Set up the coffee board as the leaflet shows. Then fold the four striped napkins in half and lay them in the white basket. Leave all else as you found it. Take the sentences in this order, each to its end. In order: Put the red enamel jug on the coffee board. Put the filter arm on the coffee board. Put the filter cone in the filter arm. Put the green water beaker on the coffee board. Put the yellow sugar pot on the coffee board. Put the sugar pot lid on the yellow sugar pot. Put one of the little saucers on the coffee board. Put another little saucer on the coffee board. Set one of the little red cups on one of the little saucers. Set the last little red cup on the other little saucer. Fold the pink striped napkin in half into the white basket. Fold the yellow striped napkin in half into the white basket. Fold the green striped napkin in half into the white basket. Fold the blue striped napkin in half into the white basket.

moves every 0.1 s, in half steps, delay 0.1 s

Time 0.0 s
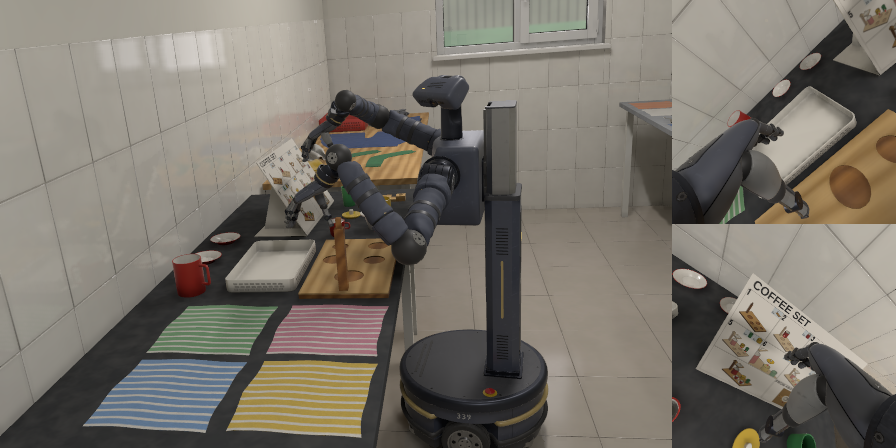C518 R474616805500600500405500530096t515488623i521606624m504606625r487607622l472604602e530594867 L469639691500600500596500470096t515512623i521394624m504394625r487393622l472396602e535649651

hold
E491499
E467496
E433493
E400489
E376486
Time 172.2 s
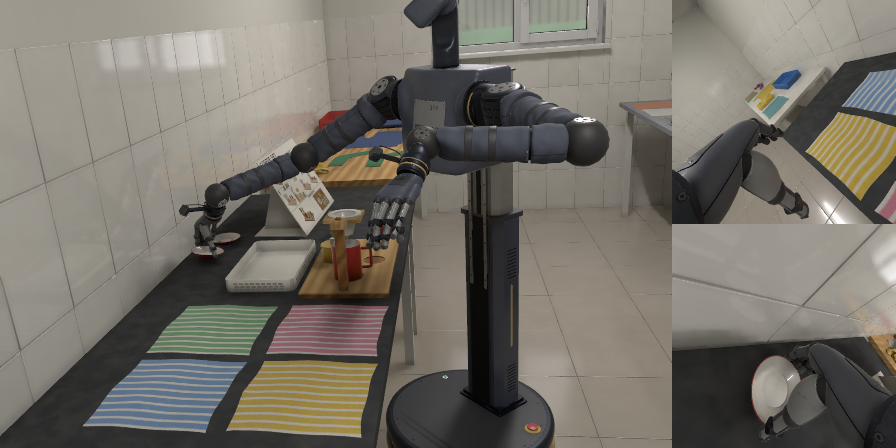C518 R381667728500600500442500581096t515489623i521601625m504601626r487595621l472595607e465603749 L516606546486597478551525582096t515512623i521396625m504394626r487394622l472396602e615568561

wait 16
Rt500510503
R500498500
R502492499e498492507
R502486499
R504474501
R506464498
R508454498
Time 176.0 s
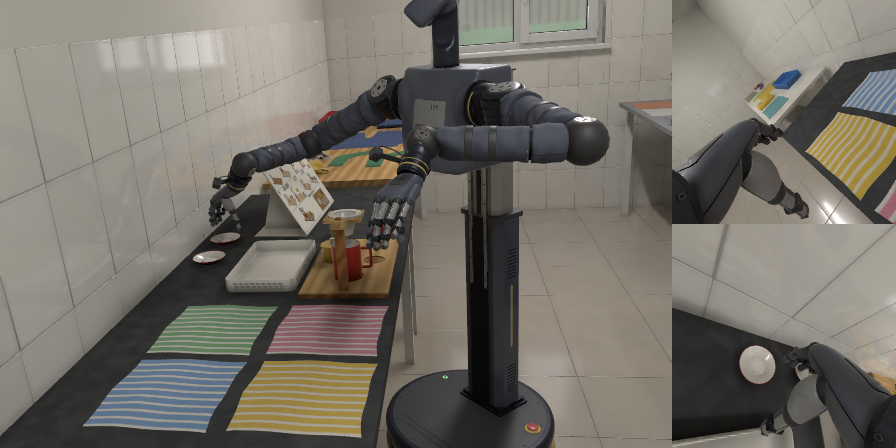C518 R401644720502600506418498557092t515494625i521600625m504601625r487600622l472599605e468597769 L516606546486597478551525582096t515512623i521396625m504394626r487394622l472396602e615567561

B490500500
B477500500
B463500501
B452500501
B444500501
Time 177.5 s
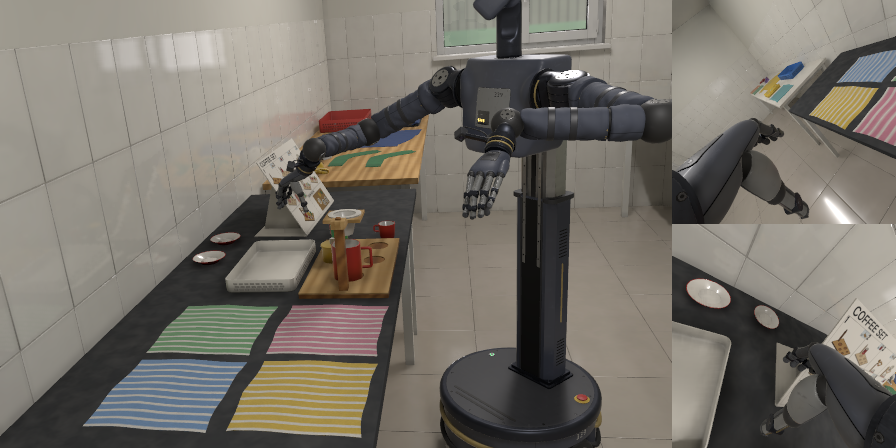C518 R451644752502600505418498557092t515494625i521600625m504601625r487600622l472599605e517597801 L567605580486597478550526582096t515512623i521396625m504394626r487394622l472396602e666567595

hold
hold
hold
hold
hold
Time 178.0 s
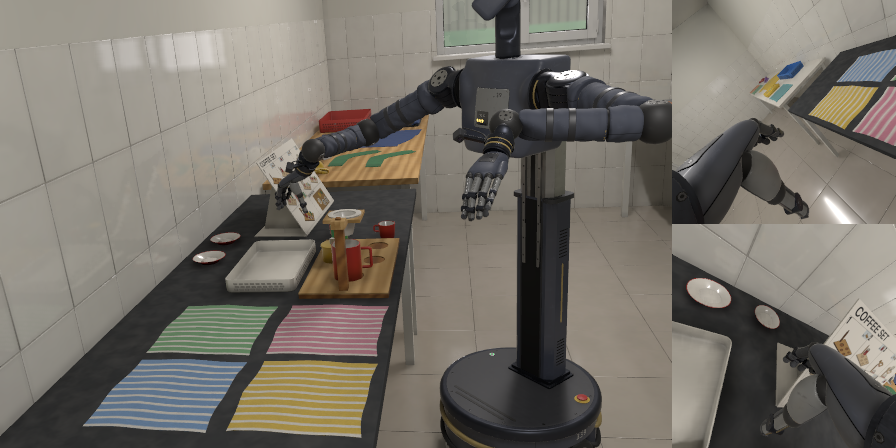C518 R450644752502600505418499557092t515494625i521600625m504601625r487600622l472599605e517597801 L566606579487597478551526582096t515512623i521396625m504394626r487394622l472396602e665567595

hold
E510505
E535519
E566536
E589548
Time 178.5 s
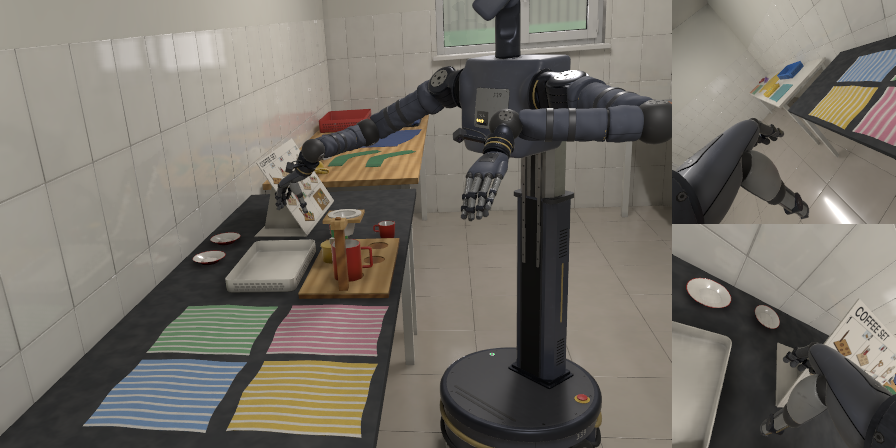C518 R450644752502600506418499557092t515494625i521600625m504601625r487600622l472599605e517597801 L566606579487597478551525582096t515512623i521396625m504394626r487394622l472396602e665567595

E590549
E569537
hold
hold
hold
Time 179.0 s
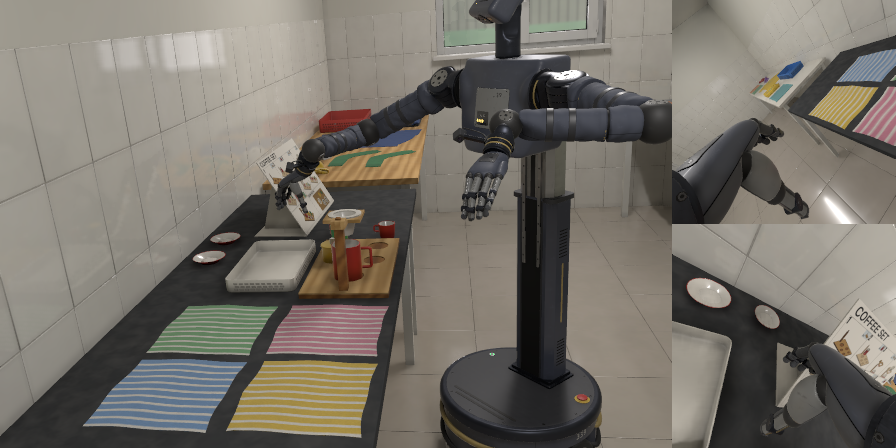C518 R450644752502600506418499557092t515494625i521600625m504601625r487600622l472599605e517597801 L566606579487597478551525582096t515512623i521396625m504394626r487394622l472396602e665567595

hold
hold
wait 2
R501498496500504500500
R502494490498508500500
R502490480498514502500
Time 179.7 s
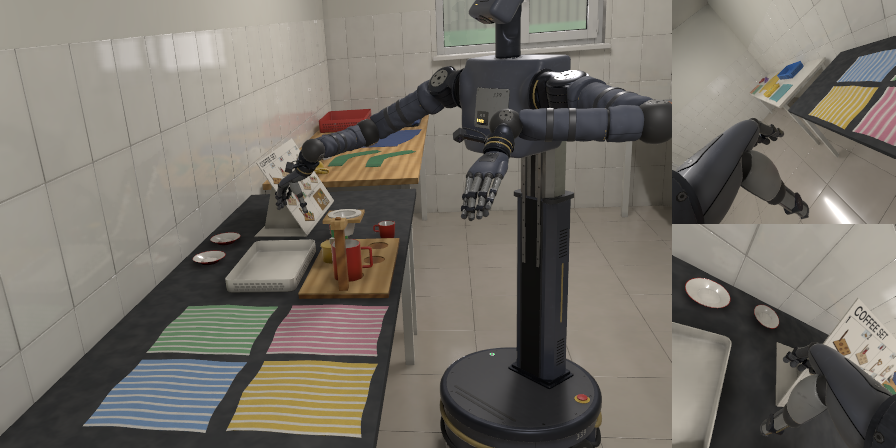C518 R450644752502600505419499558092t515494625i521600625m504601625r487600622l472599605e517597801 L566606579487597478551526582096t515512623i521396625m504394626r487394622l472396602e665567595

R503486474497520504500
R502484468497526504500
R502484466496528501500
R504484466496526501500
R503486470498522502500
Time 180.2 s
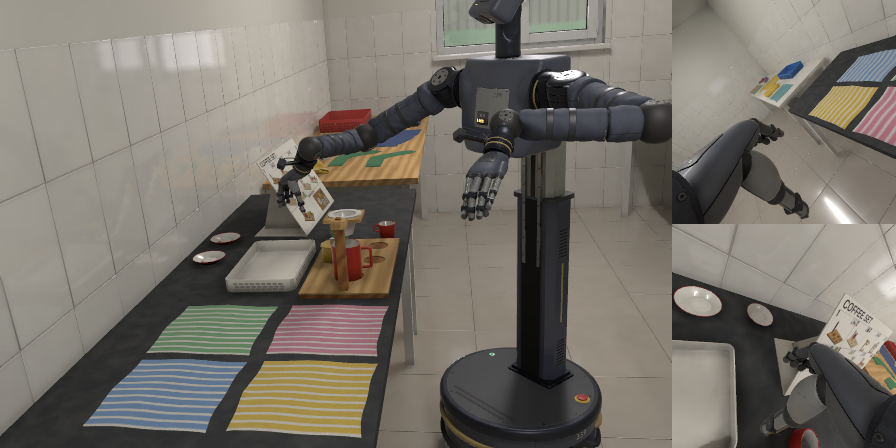C518 R451640744501600502433500574092t515494625i521600625m504601625r487600622l472599605e514599791 L566606579487597478551525582096t515512623i521396625m504394626r487394622l472396602e665567595

R502490478498516502500
R502494486498512502500
R501496494
hold
hold
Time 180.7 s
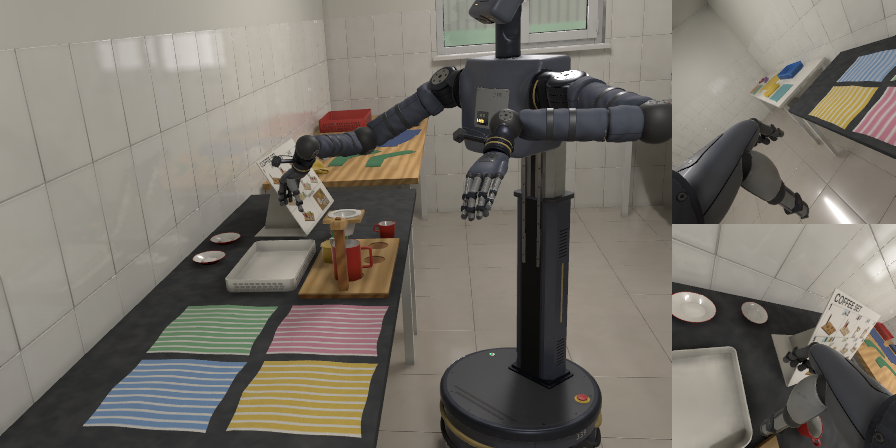C518 R451638739500600500442500581092t515494625i521600625m504601625r487600622l472599605e513601784 L566606579487597478551525582096t515512623i521396625m504394626r487394622l472396602e665567595

hold
Rt500499500
Rt500498500i501502500r500492500l500501500
Rt500497499i502504499m501503500r501465494l502481505
Rt500496499i502504499m502505500r502446472l506451495
Rt500496499i502504499m502505500r502453449l507443468
Ri501502500r502478455l503465452
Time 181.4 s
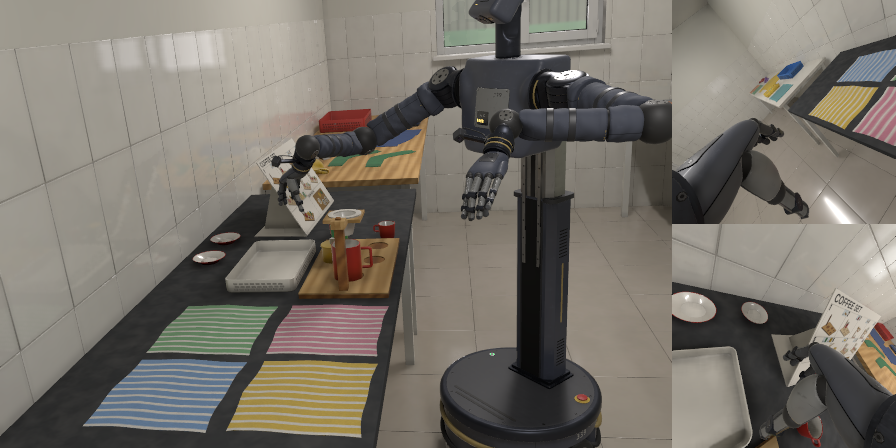C518 R451638739500600500442500581096t515490624i523604625m505604625r488551603l476560606e513600784 L566606579487597478551525582096t515512623i521396625m504394626r487394622l472396602e665567595

Rr501496479l502490465
hold
Rr500500498
Rl501500498 B503500500
B512500500
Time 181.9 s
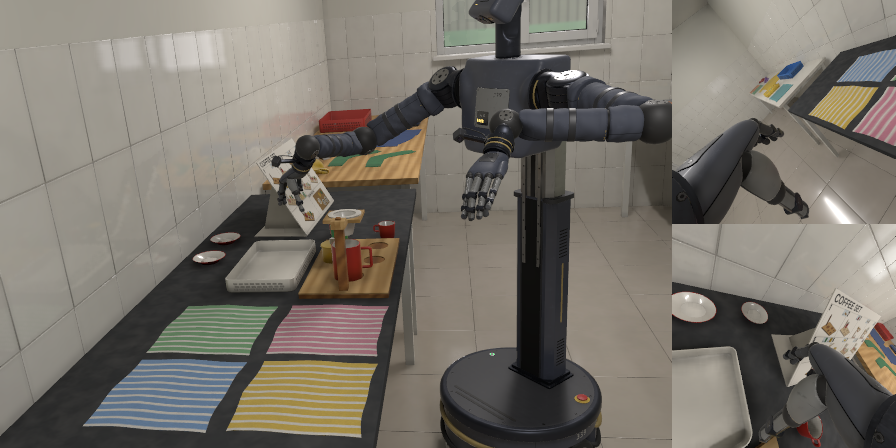C518 R451638739500600500441500581096t515488623i524605624m506606625r490540568l479538562e513600784 L566606579487597478551526582096t515512623i521396625m504394626r487394622l472396602e665567594

Rr500500498 B526500500
Rl500500499 B539500500
B549500500
Rl500501499 B557500500
B562500500
